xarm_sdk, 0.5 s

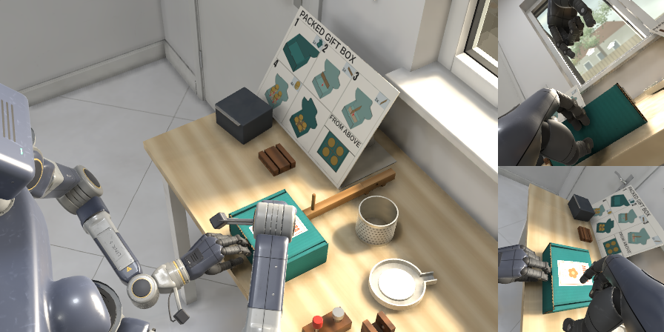R 491 -81 979, 0 0 -100, 55 83 0, 39, tips 15 9 124, 15 84 126, 6 43 74, -10 40 66, -22 39 59. L 473 3 832, 86 -3 -50, -50 2 -86, 18, tips 15 -30 124, 24 -63 125, 6 -63 125, -10 -40 66, -22 -39 59. Base. Camera 58 -786 2104, 33 59 -74, 87 -50 -1
right.set_servo_cartesian([490.6, -81.4, 979.2, 179.8, -0.1, 146.4])
right.set_gripper_position(349)
right.move_thumb(15.4, 9.4, 124.1)
right.move_index(15.3, 84.0, 125.6)
right.move_middle(6.1, 43.4, 74.4)
right.move_ring(-9.8, 39.8, 66.2)
right.move_little(-21.5, 39.2, 59.2)
left.set_servo_cartesian([472.9, 3.3, 831.6, -120.3, 0.1, -91.7])
left.set_gripper_position(157)
left.move_thumb(15.0, -30.3, 124.3)
left.move_index(23.8, -62.7, 125.1)
left.move_middle(5.6, -63.4, 124.8)
left.move_ring(-9.8, -40.2, 65.8)
left.move_little(-21.6, -39.3, 59.4)
base.move(0.0, 0.0, 0.0)

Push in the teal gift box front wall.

right.set_servo_cartesian([490.4, -81.2, 979.3, 179.8, -0.1, 146.4])
right.move_thumb(15.5, 9.4, 123.8)
right.move_index(15.3, 84.0, 124.9)
right.move_middle(6.1, 43.4, 74.5)
right.move_little(-21.0, 39.2, 58.9)
left.set_servo_cartesian([450.3, 10.5, 847.0, -120.2, 0.0, -91.8])
left.set_gripper_position(212)
left.move_thumb(15.0, -26.3, 124.3)
left.move_index(24.6, -69.9, 125.7)
left.move_middle(6.3, -68.1, 125.5)
left.move_ring(-10.7, -40.3, 66.2)
left.move_little(-21.4, -39.3, 59.4)
base.move(-0.1, 0.0, 0.0)
